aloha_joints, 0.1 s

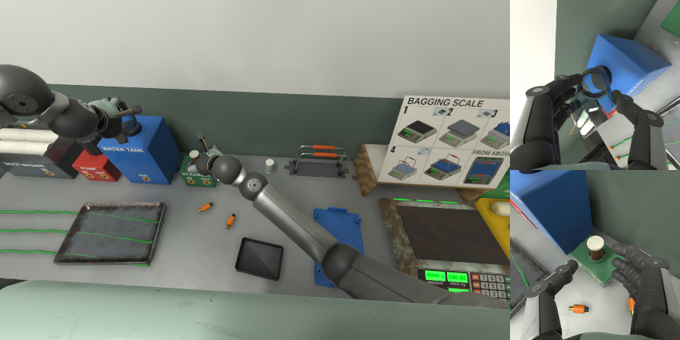R joints 24 -2 -51 95 -10 -58 116, 562 220 960, 59 55 -59, 68 -73 0, 52, tips 0 -36 145, 23 34 146, 0 34 146, -23 34 146. L joints 120 77 -120 126 -64 -41 153, 579 433 1109, 71 28 -64, -59 -26 -76, 51, tips 0 33 145, 23 -27 146, 0 -36 147, -23 -28 146. Torso joints 796. Base. Head 3 54. Camera 128 6 1513, 58 3 -81, 5 -100 0
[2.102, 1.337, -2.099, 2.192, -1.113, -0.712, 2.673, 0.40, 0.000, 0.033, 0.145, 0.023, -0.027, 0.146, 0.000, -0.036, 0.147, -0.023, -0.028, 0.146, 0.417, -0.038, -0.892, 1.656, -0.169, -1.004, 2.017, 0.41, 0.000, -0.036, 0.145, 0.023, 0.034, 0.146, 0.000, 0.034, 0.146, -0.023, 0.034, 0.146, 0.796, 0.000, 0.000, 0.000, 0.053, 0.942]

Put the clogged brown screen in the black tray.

[2.102, 1.336, -2.100, 2.191, -1.113, -0.711, 2.673, 0.28, 0.000, 0.007, 0.137, 0.023, -0.017, 0.143, 0.000, -0.015, 0.143, -0.023, -0.015, 0.143, 0.426, -0.047, -0.898, 1.626, -0.159, -0.988, 2.013, 0.42, 0.000, -0.036, 0.145, 0.023, 0.034, 0.146, 0.000, 0.034, 0.146, -0.023, 0.034, 0.147, 0.796, 0.000, 0.000, 0.000, 0.053, 0.942]
